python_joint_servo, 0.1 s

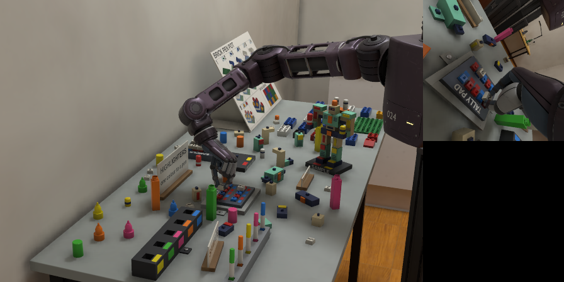R joints 69 64 -92 76 125 -80 -140, 418 -310 833, 20 20 -96, -72 70 0, 4, tips 13 27 104, 13 50 106, 6 38 52, -9 36 47, -18 35 42. Torso joints 656. Base. Camera 1084 1077 1519, -39 -85 -35, -91 41 1
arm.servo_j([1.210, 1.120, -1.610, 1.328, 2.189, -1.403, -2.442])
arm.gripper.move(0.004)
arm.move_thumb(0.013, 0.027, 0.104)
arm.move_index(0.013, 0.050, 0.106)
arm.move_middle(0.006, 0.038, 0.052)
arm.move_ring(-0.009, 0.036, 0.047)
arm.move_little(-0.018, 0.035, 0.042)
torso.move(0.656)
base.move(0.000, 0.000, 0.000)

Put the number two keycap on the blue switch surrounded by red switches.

arm.servo_j([1.250, 1.107, -1.677, 1.320, 2.200, -1.398, -2.463])
arm.gripper.move(0.000)
arm.move_thumb(0.012, 0.042, 0.099)
arm.move_index(0.016, 0.035, 0.100)
arm.move_middle(0.006, 0.038, 0.053)
